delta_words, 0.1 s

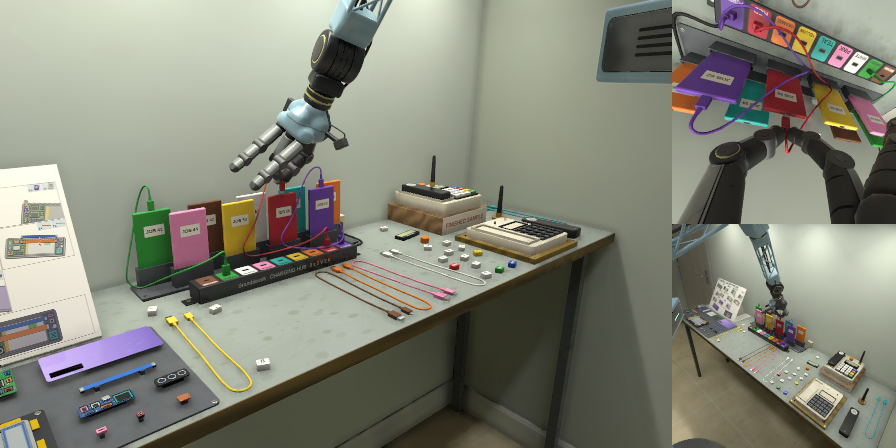R -114 208 1065, -42 87 24, -55 -4 -83, 0, tips 0 -10 176, 30 127 155, 0 13 178, -30 128 153. Base. Camera 1231, 0 29 96, 100 0 0

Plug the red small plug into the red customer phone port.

R left 1 down 2 away 1 tipaway 0t500505498m500490496r500500500 B500500500
